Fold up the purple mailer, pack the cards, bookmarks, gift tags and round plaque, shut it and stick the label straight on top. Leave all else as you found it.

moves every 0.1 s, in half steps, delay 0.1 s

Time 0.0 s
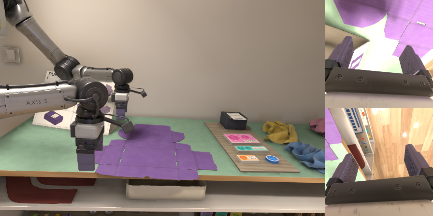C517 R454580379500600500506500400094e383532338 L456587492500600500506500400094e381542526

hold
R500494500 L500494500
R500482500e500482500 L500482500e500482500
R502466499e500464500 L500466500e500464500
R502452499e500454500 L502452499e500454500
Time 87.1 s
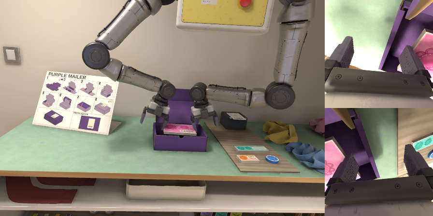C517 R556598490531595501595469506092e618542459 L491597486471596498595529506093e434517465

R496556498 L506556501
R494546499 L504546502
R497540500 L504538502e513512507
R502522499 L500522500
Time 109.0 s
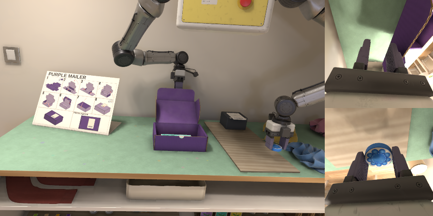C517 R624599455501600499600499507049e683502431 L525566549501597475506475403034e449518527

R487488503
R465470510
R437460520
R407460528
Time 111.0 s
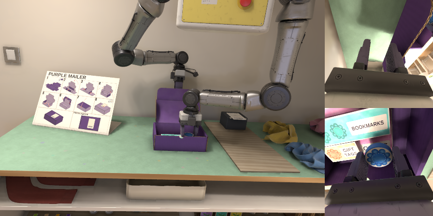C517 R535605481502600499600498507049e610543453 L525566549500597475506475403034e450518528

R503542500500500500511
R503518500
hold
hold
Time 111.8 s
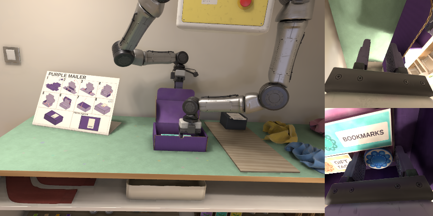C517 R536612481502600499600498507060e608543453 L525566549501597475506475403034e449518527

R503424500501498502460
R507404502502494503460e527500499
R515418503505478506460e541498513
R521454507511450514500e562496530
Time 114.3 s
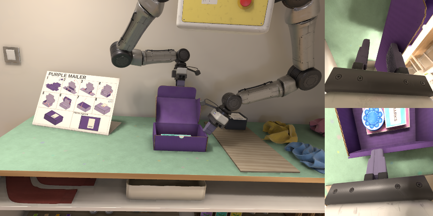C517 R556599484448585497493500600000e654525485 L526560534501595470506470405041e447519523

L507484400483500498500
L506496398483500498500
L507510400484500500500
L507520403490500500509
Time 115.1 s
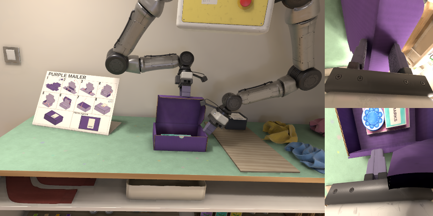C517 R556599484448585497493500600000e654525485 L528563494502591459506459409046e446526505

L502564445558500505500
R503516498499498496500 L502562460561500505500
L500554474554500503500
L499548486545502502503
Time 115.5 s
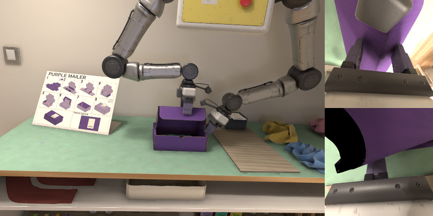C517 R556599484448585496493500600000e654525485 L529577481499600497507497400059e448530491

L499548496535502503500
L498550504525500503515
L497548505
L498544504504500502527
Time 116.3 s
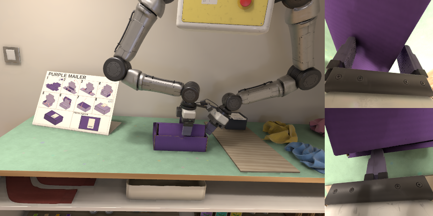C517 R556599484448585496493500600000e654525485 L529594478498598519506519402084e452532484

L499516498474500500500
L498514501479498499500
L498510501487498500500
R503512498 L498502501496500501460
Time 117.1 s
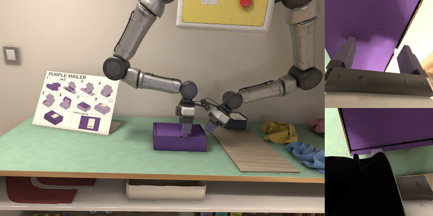C517 R557595483449586497493499600000e656524484 L529592479499600500507500400084e450531489

R593450508559516484500e573476396 L477482618500500500460
R608460524567518482500 L477486616500500500460
R611474542573518480500 L480488593500500500460
R612488557575518479500e539470418 L486492565500500500460
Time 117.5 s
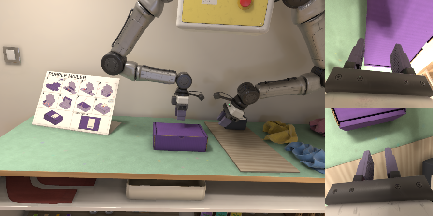C517 R575585485461585535501462593029e670519465 L524587501499600500507500400049e444526501

R611498568577520477500e524478440 L493498533500500500460
R613502574578520479500e512488460 L499500511500500500460
R607504576578520479500e497502480 L500500500500500500460
R592508580572518481500e483518501 L500500500500500500465
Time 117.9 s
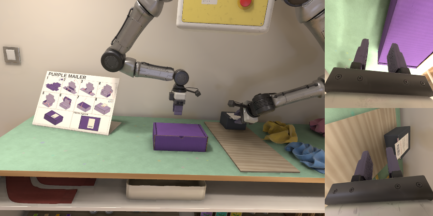C517 R598583499481557580502419559030e676514451 L522586510499600500507500400036e443523506

R561520587548512487500
R535532585521504494500
R514534576506502498500
R504530556
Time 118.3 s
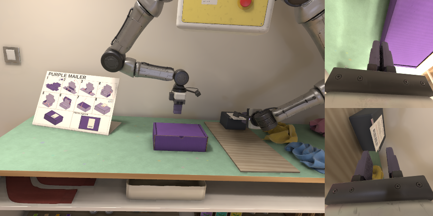C517 R612587517492527596497404527030e672518455 L522586510499600500507500400000e443523506

R498518530
hold
hold
hold
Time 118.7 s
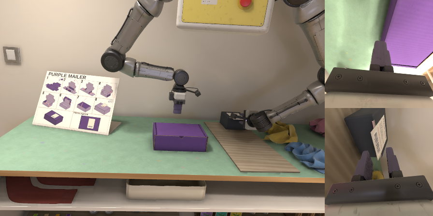C517 R613591524492526596497403526030e669521459 L522586510499600500507500400000e443523506

R497506522
R498512545
R496514559e483508537
R496512552e485508535
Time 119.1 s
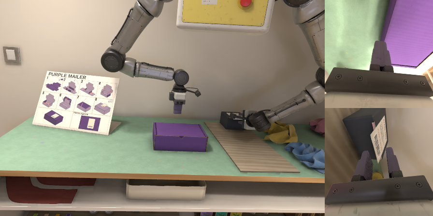C517 R612593529492526596497404526030e668522461 L522586510499600500507500400000e443523506

R497508531
R500504510
hold
R502500499500500500470
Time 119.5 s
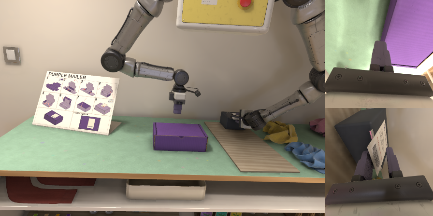C517 R612594536492526596497404526030e665523466 L522586510499600500507500400000e443523506

hold
hold
hold
hold
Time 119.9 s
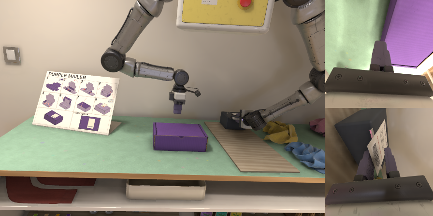C517 R612594536492526596497404526019e666523466 L522586510499600500507500400000e443523506

hold
hold
hold
R500500500
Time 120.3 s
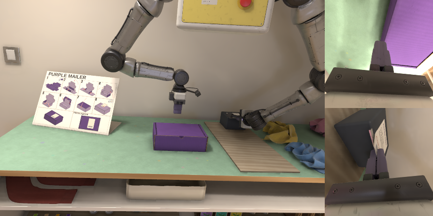C517 R612594536492526596497403526000e666523466 L522586510499600500507500400000e443523506

R498490501
R498478504
R499468508
R499464511
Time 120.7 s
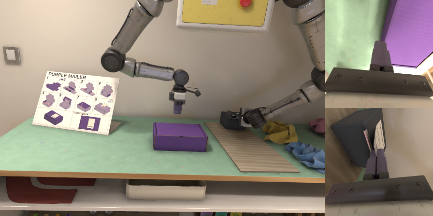C517 R612591536493527596497404526000e667522465 L522586510500600500507500400000e443523506

R497458512
R498450514
R499444508
R500448497e526476497
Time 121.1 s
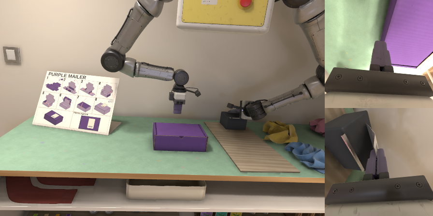C517 R611581539493527596497404526000e671518465 L522586510500600500507500400000e442523506

R501468494
R500488500
R498498501
hold
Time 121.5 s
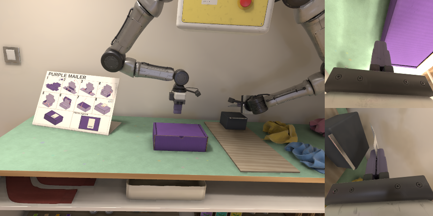C517 R612576538493527596497404527000e674515465 L522586510500600500507500400000e442523506

R496500498
R476502483
R451502465
R426504446
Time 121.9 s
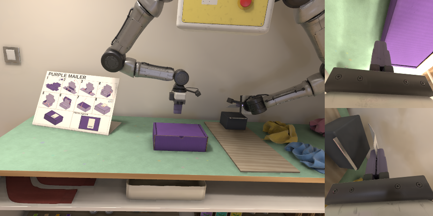C517 R610576537492526596497404526000e673516464 L522586510500600500507500400000e443523506

R412504437
R404504431e445544482 L499500498
R403504429e439544482
R403504429e434544478
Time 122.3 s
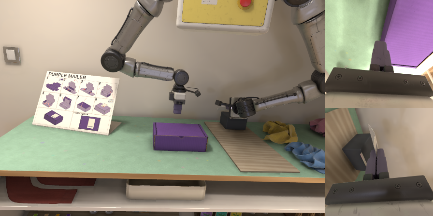C517 R589576522492526596497404526000e664524460 L522586510499600500507500400000e443523506

R403506429e429544472
R404504431e425540470
R404504431e421536468
R403504429500502500500e418534468
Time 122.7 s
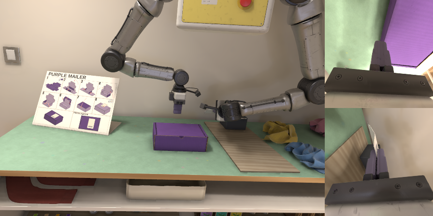C517 R571577509493526596497404526000e649534455 L522586510499600500507500400000e442523506

R404504431e414530466
R403504429e411524466 L500500500
R404504431
R404506431
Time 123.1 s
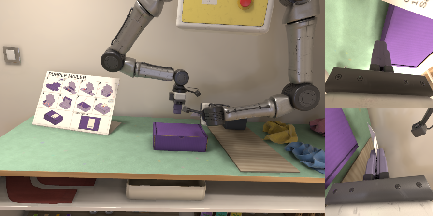C517 R548578492494526596497404526000e631540448 L522586510499600500507500400000e443523506

R408510436
R428524455
R453538476 L502502499
R480540491 L512508486
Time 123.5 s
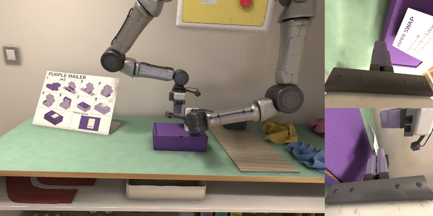C517 R530582481494526596497403526000e611542440 L522586510499600500507500400000e443523506

R494534492 L522514470e521516491
R503530490 L529520456
R503528490 L528524455
R503528490 L519528457
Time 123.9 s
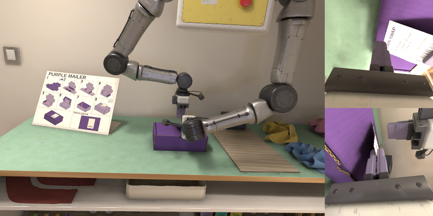C517 R529588479494526596497403526000e605542440 L526588504499600500507500400000e446526504

R502524493 L511530468
R500514497 L502528483
L501526494
L500522500
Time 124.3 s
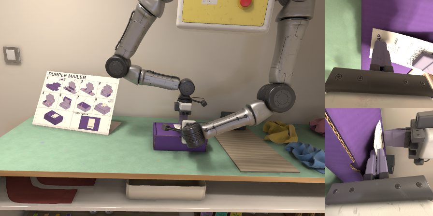C517 R529593477493526596497404526000e603541439 L529595497499600500507500400000e450529499

R501500502500500500514 L500514500
L498508501
hold
hold
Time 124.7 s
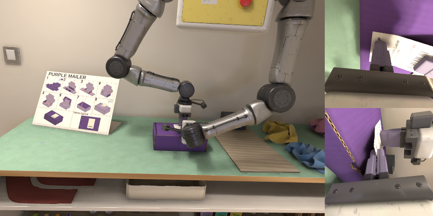C517 R529593477493526596497404526000e603541439 L529597497500600500507500400000e450530499

hold
hold
R500498497
R501494476
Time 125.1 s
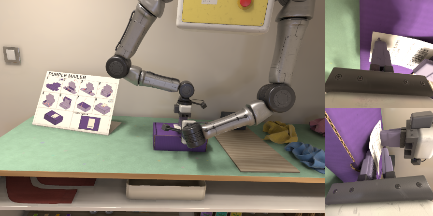C517 R529593478493526596497404526014e603541439 L529597497500600500507500400000e450530499

R502488455e505498481
R504478438e509496473
R513472439e519494469
R544470449
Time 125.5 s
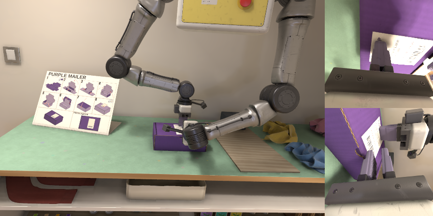C517 R530590468493526596497404526014e604541436 L529597497500600500507500400000e450530499

R579468470500500500540 L498504501
R608470491500500500540 L499494498
R621472504500500500540 L500484490
R625472515502500499540e622476515 L503488459
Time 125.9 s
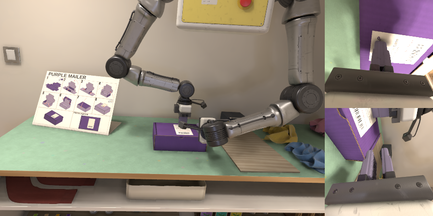C517 R547583462493527596497404527014e621539431 L529596497500600500507500400000e450530499

R618472523503502500540e614470521 L506500434
R602476526503502500537e596468518 L503512446
R580480520e576470511 L501516482
R544488513 L499502498
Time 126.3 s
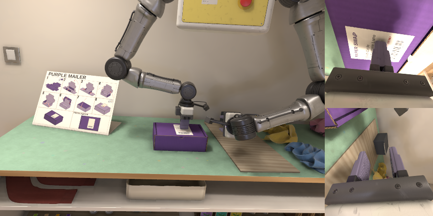C517 R571578466494527596497404527045e645533434 L530597487500600500507500400000e451531493

R515496506 L500486490
L500488459
R500502500500500500500 L503500439
L504512453
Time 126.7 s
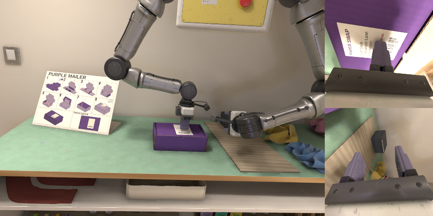C517 R574577468494526596497403526060e651531435 L530596481499600500507500400000e451531491

L500516484
L498490501
L493458501500500500540
L462444507500500500540
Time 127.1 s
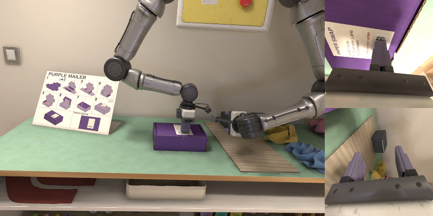C517 R575577467494526596497404526060e651531435 L530595477500600500507500400000e451532488

L427450515500500500540e431454522
L404458518501500502540
L397466518500500500540
R500500500 L396470517500500500540
